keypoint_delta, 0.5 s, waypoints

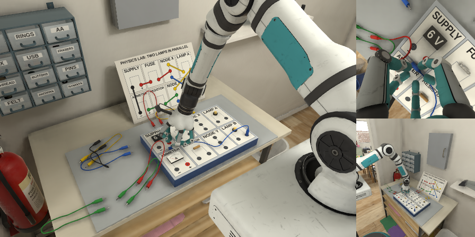R -9 724 740, -27 96 -10, 89 29 35, 36, tips 0 -26 132, 20 -7 143, 15 21 133, -15 21 133, -21 -7 143. Base. Camera 811, 1 63 77, 100 -1 0

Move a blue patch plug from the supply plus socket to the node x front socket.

R500523500496498499504501502t500500500i494502498m500500500r500500500l505502497 B500500500
